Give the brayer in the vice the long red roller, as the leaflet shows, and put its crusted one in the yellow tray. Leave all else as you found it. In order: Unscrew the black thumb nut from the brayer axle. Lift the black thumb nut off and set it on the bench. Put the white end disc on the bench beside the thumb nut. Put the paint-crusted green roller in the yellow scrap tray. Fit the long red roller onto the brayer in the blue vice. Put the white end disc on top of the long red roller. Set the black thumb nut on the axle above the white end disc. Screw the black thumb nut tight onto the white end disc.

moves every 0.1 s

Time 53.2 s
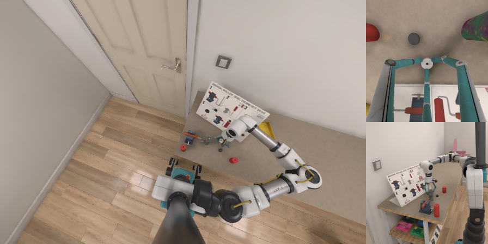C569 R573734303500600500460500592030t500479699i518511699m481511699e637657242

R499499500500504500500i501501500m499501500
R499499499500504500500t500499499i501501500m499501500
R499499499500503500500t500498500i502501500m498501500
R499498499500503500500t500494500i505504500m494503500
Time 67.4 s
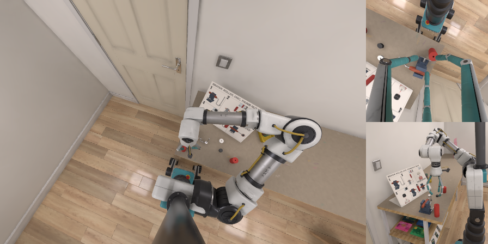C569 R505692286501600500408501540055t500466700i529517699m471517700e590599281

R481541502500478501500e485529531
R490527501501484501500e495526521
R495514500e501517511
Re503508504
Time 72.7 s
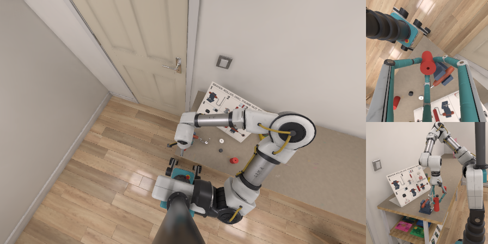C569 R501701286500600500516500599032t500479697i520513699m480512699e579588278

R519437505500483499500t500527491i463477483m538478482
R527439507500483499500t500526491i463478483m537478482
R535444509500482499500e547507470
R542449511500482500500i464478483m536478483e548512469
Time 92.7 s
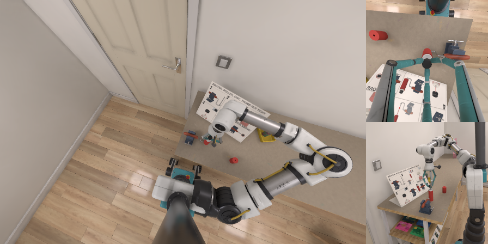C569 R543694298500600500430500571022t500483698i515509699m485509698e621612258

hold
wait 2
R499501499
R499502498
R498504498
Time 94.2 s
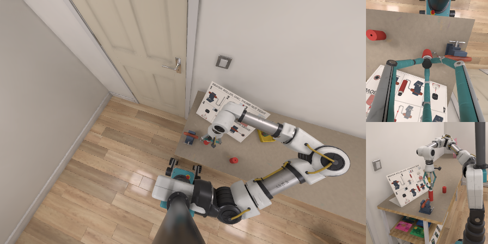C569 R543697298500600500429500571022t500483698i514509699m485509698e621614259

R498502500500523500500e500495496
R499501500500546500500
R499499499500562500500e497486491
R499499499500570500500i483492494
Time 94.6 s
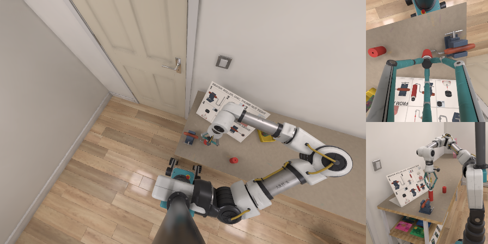C569 R543698298500600500463500593022t500482698i515508699m485509699e620611258

R499499500500572500500e495484491
R499499500500573500500
R499499499500573500500e494483491
R499499499500573500500
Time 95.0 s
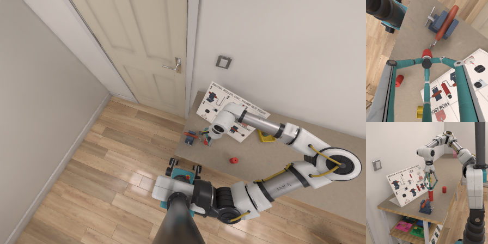C569 R543698298500600500543500590022t500482698i514508699m485509698e618605256

R499499499500573499500e497491495
R499499499500573500500
R499499500500573500500e502502498
R499499499500573500500
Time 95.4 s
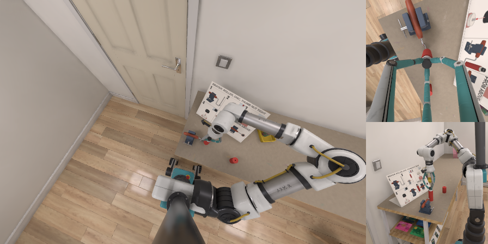C569 R543698298500600500596500528022t500482698i515508699m485509698e617602254

R499499499500573500500e503504499
R499499499500574500500
R499499499500574500500e503506500
R498499500500573500500
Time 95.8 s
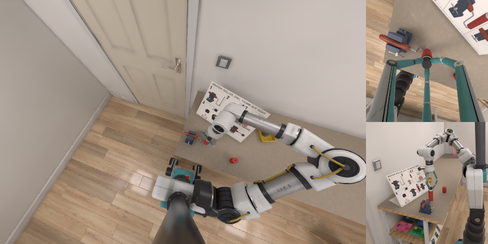C569 R543698298499600500590500457022t500482698i515508699m485509699e617602254

R498499500500573500500e503505500
R498499500500573500500
R498499500500573499500e503504501
R499499500500573499500
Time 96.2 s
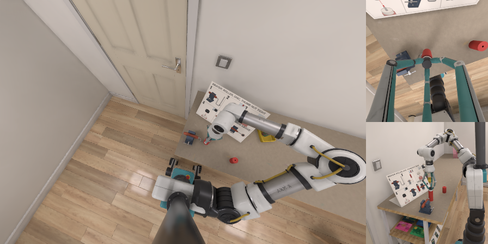C569 R543698298499600500528500404022t500483698i515509699m485509699e616602254

R499499500500573500500e503505500
R499499500500574500500
R499499500500574500500e504505499
R499499500500573500500
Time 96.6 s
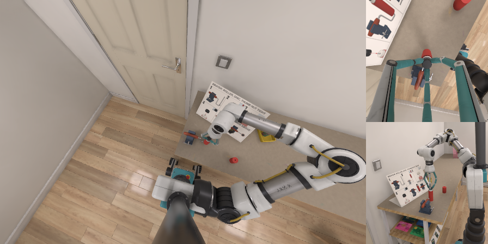C569 R543698298500600500447500415022t500483698i515509699m485509699e616602255

R499499500500573500500e503506500
R499499500500573500500t500509497m514490494
R499499500500573500500
R499499500500570500500
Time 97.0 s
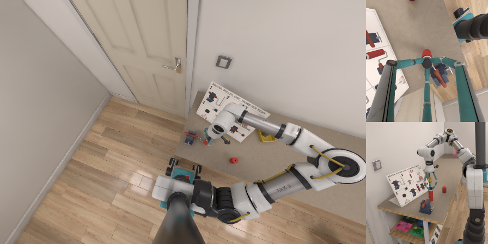C569 R543698298500600500400500492022t500483698i515509699m485509698e616601254

R499499500500550499500
R499499500500528499500
hold
hold
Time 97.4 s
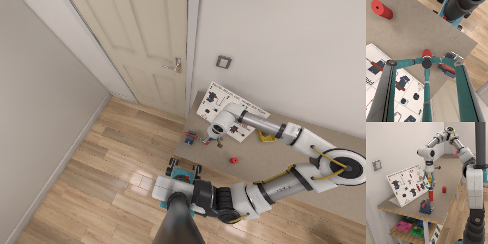C569 R543698298500600500407500536022t500482698i515508699m485509698e614598254

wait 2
Rt500505499i491496497m507495498
Rt500501500i500500501m500500501
Rt500499500i501500500m499500500
Rt500498500i501501500m499501500
R499500499500500500500t500498499i501501499m498501499
Rt500498500
R499499499t500499500
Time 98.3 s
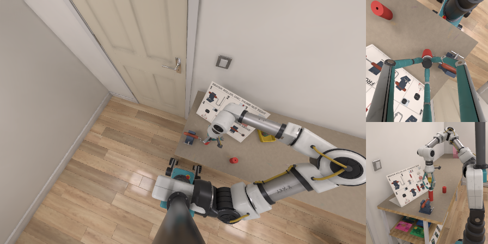C569 R543698298500600500407500536028t500479698i518510699m483510698e614598253

Rt500501500
R498499499500488500500t500501500
R498499499500467500500
R499499499500448500500i502501500e511517503
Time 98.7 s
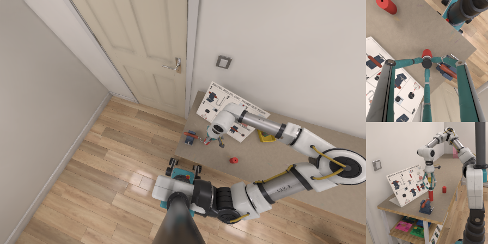C569 R543698298500600500403500524029t500480698i518510699m482511698e615599254

R499499500500438500500t500498501m499500501
R499499500500434500500m498501501
R498499499500432500500e511520505
R499499499500431500500t500499500
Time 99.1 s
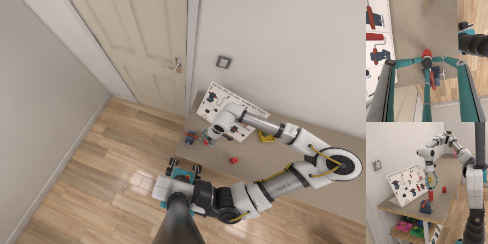C569 R543698298500600500412500453032t500478699i520511699m481511699e618605256

R499499499501431500500
R498499499500431500500m499500500e509518504
R499499499500432500500
R499499500500432500500e507514502
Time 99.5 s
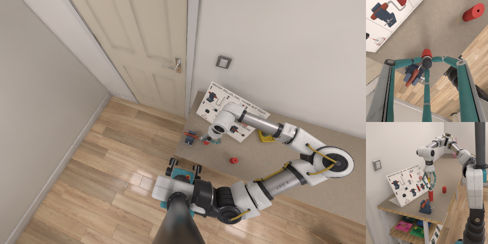C569 R543698298500600500481500402033t500477699i520511699m480511699e620611258

R499499499500432500500
R498499499501431500500
R498499499501431500500
R499499500501431500500e506516502
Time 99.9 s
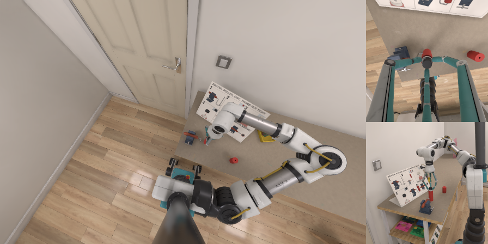C569 R543698298500600500556500417033t500477699i520511699m480511699e622616259

R499499499500432500500
R499499499500432500500
R499499499500432500500e505515502
R499499500500431500500
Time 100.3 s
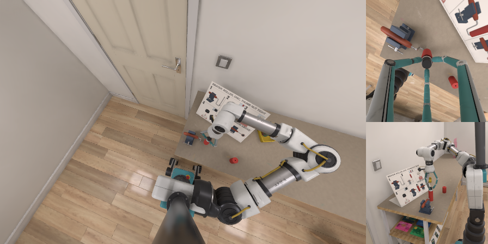C569 R543698298500600500598500481033t500477699i520511699m480511699e623621261

R498499500500431500500
R498499499500431500500e504513502
R499499499500432500500
R499499499501432500500
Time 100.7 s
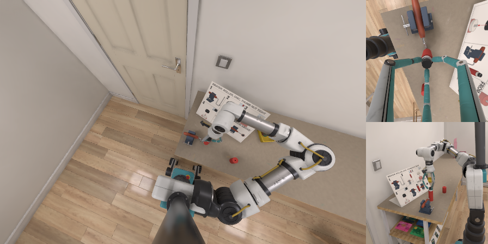C569 R543698298500600500583500556033t500477699i520511699m480511699e624625263

R499499499500431500500e502513502
R498499500500431500500
R498499500500431500500e502510502
R498499499500432500500
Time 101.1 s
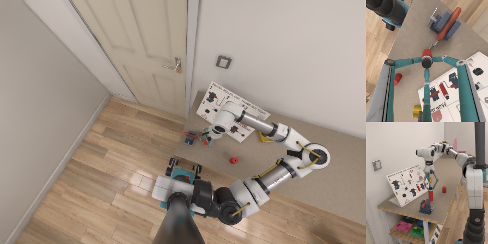C569 R543698298500600500518500598033t500477699i520511699m480511699e624628264

R499499499500432500500
R499499499500432500500e503513501
R499499500500431500500
R499499499500443500500
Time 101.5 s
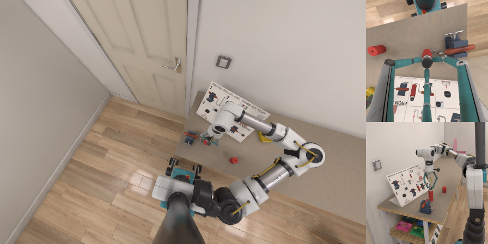C569 R543698298500600500444500583033t500477699i520511699m480511699e624632265

R499499499500464500500
hold
hold
hold
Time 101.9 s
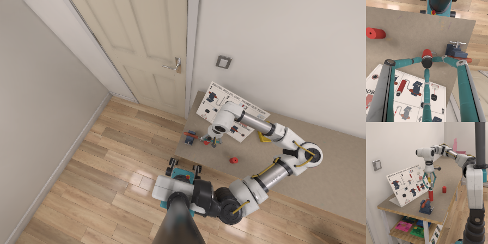C569 R543698298500600499427500569033t500477699i520511699m480511699e625634266

hold
R498499499501502499500t500502500i499500500m502499500
R498499499501504499500t500504500i497498500m504498500
R498499499500505500500t500504500
R498499499500509500500t500503500i497498500m503498500
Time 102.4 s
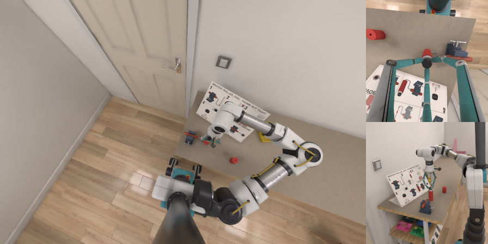C569 R543698298500600500430500571027t500480699i517510699m483510699e624634266

R499499499500527500500t500503499i497498499m504498499e502496495
R498499499500547500500t500508498i490495497m510494497
R498499499500563500500t500513496i484492494m515490494
R498499499500570500500i484493494m515490494e502488492
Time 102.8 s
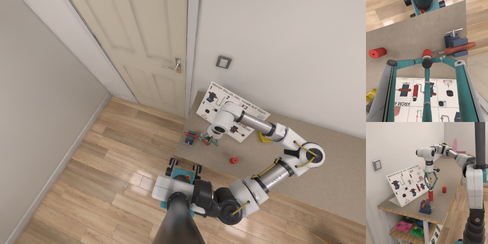C569 R543698298500600500457500590023t500482699i516508699m485509699e624632265

R499499499500572500500t500512496
R498499500500573500500
R499499500500573500500i485493495e500488492
R499499500500573500500
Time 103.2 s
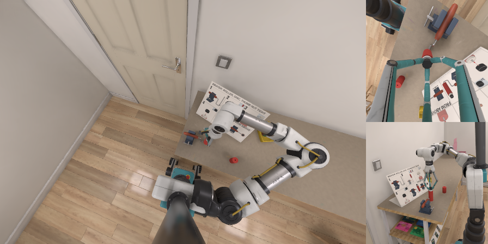C569 R543698298500600499546501589022t500483699i515508698m485509699e624628264

R498498500500573500500
R499499499500573500500e501491492
R499499500500573500500
R499498499500573499500e499486492
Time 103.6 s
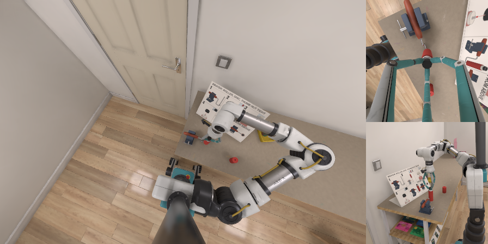C569 R543699299499600499594501535022t500483699i515508698m485509699e624624263

R499498499500573499500
R499499499500573499500m514489494
R499499499501573500500e498488492
R499499499501573500500
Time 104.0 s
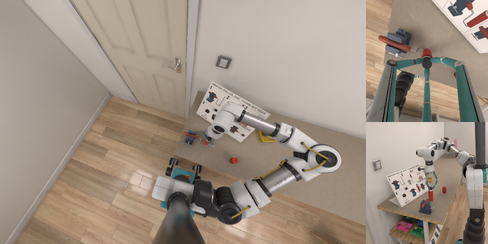C569 R543698298500600500584500445022t500483699i515508698m485509699e623619261

R499498499500573500500e498486491
R498499500500573500500
R498499500500573500500
R498498499500573500500e497484491
